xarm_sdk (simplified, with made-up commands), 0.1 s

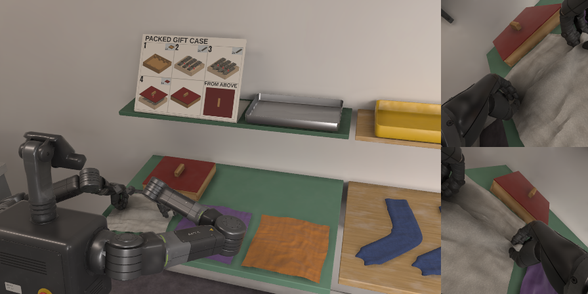R 523 -107 773, 1 0 -100, 99 11 1, 3, tips 16 42 121, 20 57 124, 4 63 124, -12 60 122, -28 62 109. L 517 90 773, 1 -1 -100, -99 11 -1, 4, tips 16 -43 120, 21 -59 123, 4 -65 124, -12 -62 121, -28 -64 109. Base. Camera -593 -733 1788, 81 29 -50, 31 -95 -5
right.set_servo_cartesian([522.6, -106.7, 773.1, 179.2, -0.1, 96.2])
right.set_gripper_position(29)
right.move_thumb(16.1, 41.9, 120.8)
right.move_index(20.5, 57.5, 123.7)
right.move_middle(3.9, 62.9, 123.8)
right.move_ring(-12.4, 60.3, 121.9)
right.move_little(-27.9, 62.3, 108.8)
left.set_servo_cartesian([517.2, 90.5, 773.1, -179.3, -0.3, -96.1])
left.set_gripper_position(31)
left.move_thumb(16.4, -43.5, 120.0)
left.move_index(20.7, -59.3, 122.9)
left.move_middle(4.2, -64.8, 123.8)
left.move_ring(-12.3, -62.2, 121.3)
left.move_little(-27.6, -64.3, 109.1)
base.move(0.0, 0.0, 0.0)

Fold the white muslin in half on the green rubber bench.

right.set_servo_cartesian([524.2, -106.4, 769.0, 179.7, -0.1, 96.1])
right.set_gripper_position(0)
right.move_thumb(16.1, 46.9, 119.8)
right.move_index(20.5, 53.5, 122.7)
right.move_middle(3.9, 57.9, 123.8)
right.move_ring(-12.4, 57.3, 121.9)
right.move_little(-27.8, 60.1, 108.8)
left.set_servo_cartesian([519.3, 89.8, 770.0, -179.4, -0.3, -96.1])
left.set_gripper_position(2)
left.move_thumb(16.3, -45.0, 120.0)
left.move_index(20.7, -57.3, 122.9)
left.move_middle(4.2, -61.6, 123.4)
left.move_ring(-12.4, -61.0, 121.3)
left.move_little(-27.8, -63.0, 109.2)
base.move(0.1, 0.0, 0.0)
